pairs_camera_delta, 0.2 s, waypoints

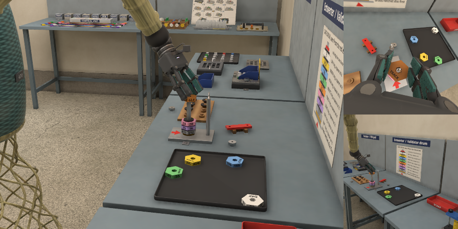R 63 -80 1373, 50 85 -15, -66 27 -70, 47. Base. Camera 591, -1 -93 -36

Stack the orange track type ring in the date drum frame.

position x=+0 y=+28 z=+11 rotation rx=-0.1 ry=+0.0 rz=-0.1 grip=-10 | base forward=+0 left=+0 turn_left=+0.0
